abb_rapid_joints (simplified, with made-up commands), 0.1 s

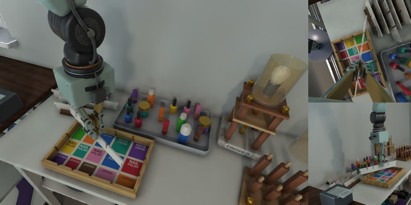R joints -8 37 121 1 23 -92, 655 94 117, -3 0 -100, 99 16 -3, 4. Torso joints 76. Base. Camera 556 -288 589, 50 55 -67, 79 -61 9
MoveAbsJ [-8.3,37.1,121.2,1.2,23.5,-91.8], v10, fine, tool0;
g_MoveTo 3.9;
Set_torso [76.3];
Set_base [0.0,0.0,0.0];

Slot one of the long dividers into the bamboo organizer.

MoveAbsJ [-6.7,36.9,123.0,-0.5,21.4,-100.8], v150, fine, tool0;
g_MoveTo 0.0;
Set_base [0.1,-0.1,0.0];
